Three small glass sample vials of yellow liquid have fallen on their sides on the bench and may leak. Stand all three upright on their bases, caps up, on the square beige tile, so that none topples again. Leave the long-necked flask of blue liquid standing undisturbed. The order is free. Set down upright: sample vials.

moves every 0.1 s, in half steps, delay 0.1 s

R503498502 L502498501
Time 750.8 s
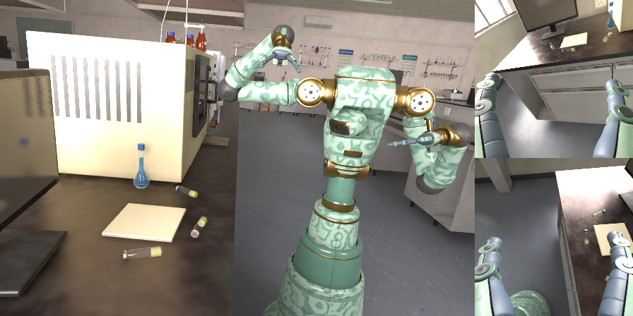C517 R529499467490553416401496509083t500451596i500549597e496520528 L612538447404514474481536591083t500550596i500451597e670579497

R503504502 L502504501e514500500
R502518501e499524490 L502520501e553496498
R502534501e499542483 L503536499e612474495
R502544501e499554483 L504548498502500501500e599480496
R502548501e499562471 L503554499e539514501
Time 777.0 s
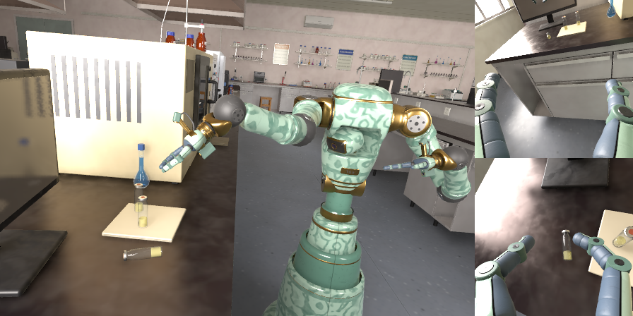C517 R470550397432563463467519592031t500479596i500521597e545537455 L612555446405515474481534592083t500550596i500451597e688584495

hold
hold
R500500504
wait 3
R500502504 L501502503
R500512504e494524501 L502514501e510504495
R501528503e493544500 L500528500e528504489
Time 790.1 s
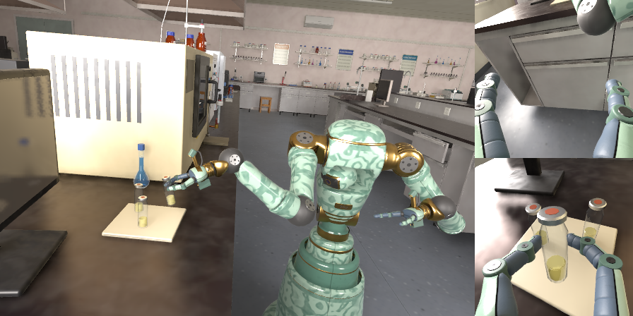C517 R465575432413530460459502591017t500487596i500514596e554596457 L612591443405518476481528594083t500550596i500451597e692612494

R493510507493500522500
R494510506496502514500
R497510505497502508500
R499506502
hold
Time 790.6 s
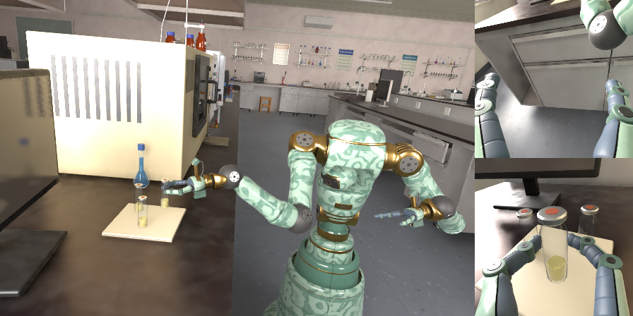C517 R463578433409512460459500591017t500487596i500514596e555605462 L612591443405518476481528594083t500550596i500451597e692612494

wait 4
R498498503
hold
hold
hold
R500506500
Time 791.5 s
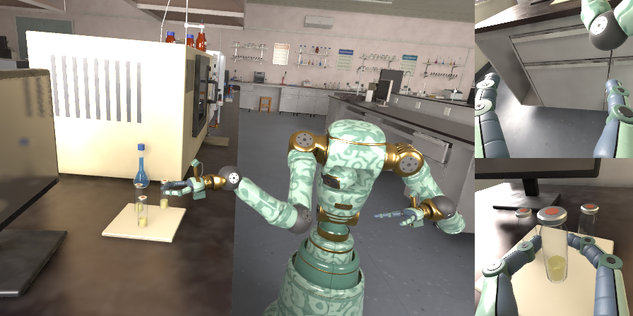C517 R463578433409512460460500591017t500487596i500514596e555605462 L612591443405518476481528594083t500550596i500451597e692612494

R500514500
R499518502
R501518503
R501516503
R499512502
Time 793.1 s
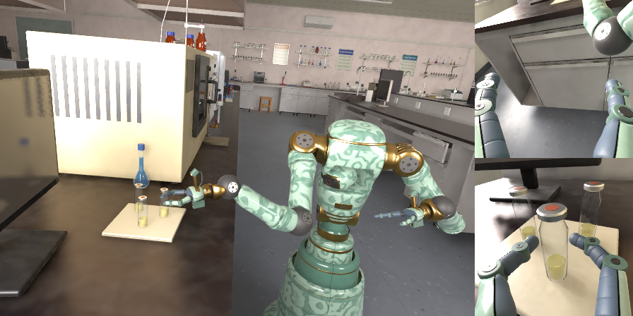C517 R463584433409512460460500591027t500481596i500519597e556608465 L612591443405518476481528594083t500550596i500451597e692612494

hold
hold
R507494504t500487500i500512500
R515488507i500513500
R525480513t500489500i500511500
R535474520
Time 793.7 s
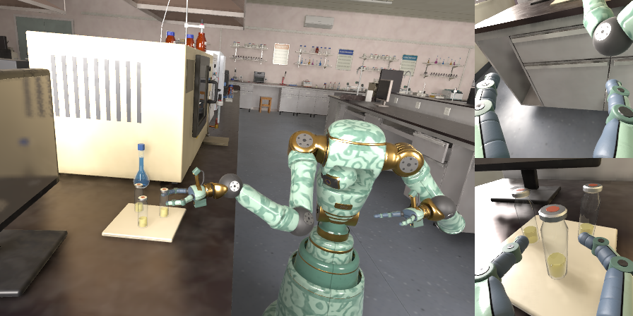C517 R465583434409511460459500591047t500471596i500528597e557608464 L612591443405518476481528594083t500550596i500451597e692612494

R549468524
R557460526
R556460528e525506506
R548464525e508518517
R535476520e501514513
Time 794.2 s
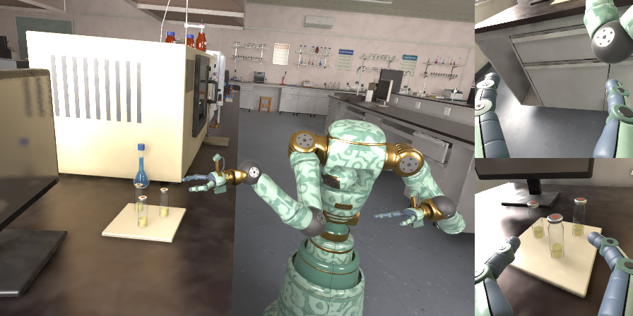C517 R478574440409511460459500591056t500466596i500533597e566608464 L612591443405517476481528594083t500550596i500451597e692612494

R521486511e501508506
R510492506
R502496504
hold
hold
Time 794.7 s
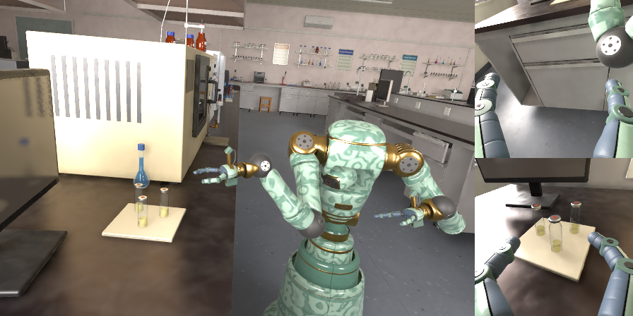C517 R484571442409512460460500591056t500466596i500533597e566610466 L612591443405518476481528594083t500550596i500451597e692612494

hold
hold
hold
hold
hold
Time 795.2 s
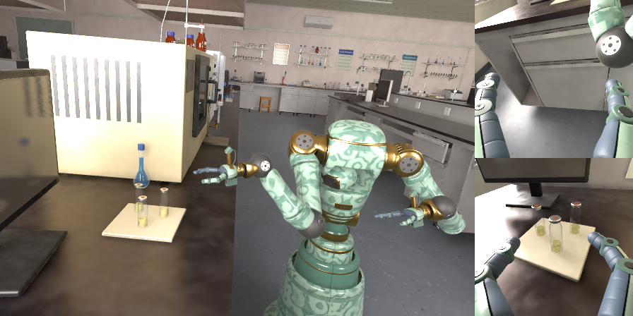C517 R484571442409511460460500591056t500466596i500533597e566610466 L612591443405518476481528594083t500550596i500451597e692612494

hold
hold
hold
hold
hold
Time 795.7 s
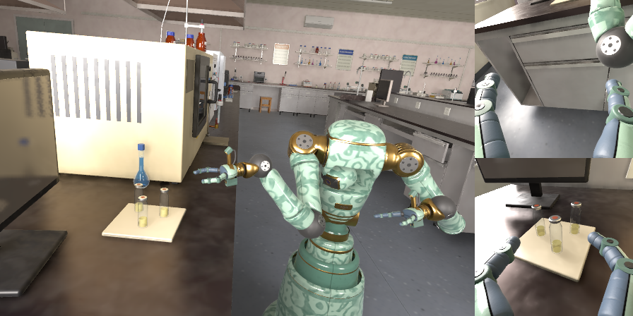C517 R484571442409511460460500591056t500466596i500533597e566610466 L612591443405518476481528594083t500550596i500451597e692612494

done
